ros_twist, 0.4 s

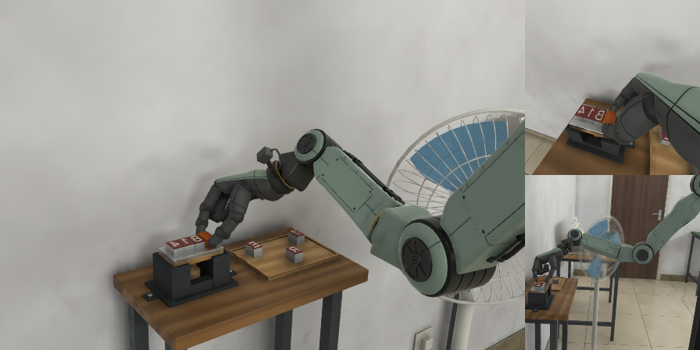R 757 -151 99, 18 56 -81, 96 -27 3, 14, tips 20 34 148, 20 79 150, 8 54 75, -14 51 67. Camera 57 592 563, 58 -75 -32, -78 -62 3

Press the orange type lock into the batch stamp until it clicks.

twist: {linear: {x: 0.001, y: 0.002, z: 0.000}, angular: {x: 0.00, y: 0.00, z: 0.00}}
gripper: {position: 0.014}
thumb: {thumb_x: -0.002, thumb_y: -0.037, thumb_z: 0.008}
index: {index_x: -0.005, index_y: 0.038, index_z: 0.009}
middle: {middle_x: 0.000, middle_y: 0.000, middle_z: 0.000}
ring: {ring_x: 0.000, ring_y: 0.000, ring_z: 0.000}
